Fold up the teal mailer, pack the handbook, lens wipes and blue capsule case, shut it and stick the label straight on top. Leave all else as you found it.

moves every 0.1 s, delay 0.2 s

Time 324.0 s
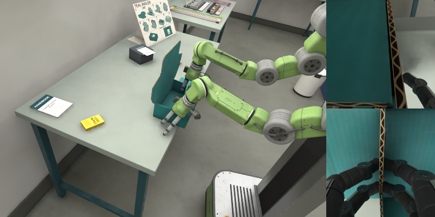C541 R555671489487599505462500407000t519494645i518506645m482506644r482494644e636617466 L530675433463591519457501410126t519591638i518393624m482492648r482541647e618622381

Lt499500499m500504497
R499501500500500500500 Lt499497503m500506497
Lt499497502m500508496
L500500500t500499501m500509497
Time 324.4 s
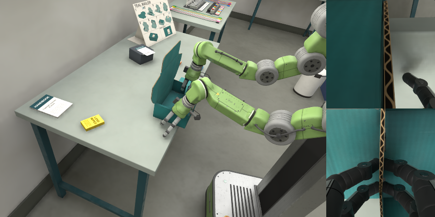C541 R555671489487599505462500407000t519494645i518506646m482506644r482494644e636617466 L530675433462591519458501409126t519601630i518393624m482492647r482541647e619622380

Lm500507498
R503502500 Lm500506500
L501497500m500504501
R502502500 L499493501501500501500m500501501
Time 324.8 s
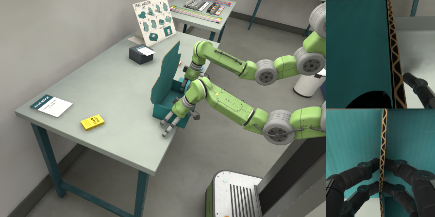C541 R554670489487599505462500407000t519494645i518506646m482506644r482494645e636617466 L530676433462591519458501409126t518599631i518393624m482495646r482541647e619622380

L498491502501500502500m500499500
L499493501m500497499
Lm500495499
Lm500496498
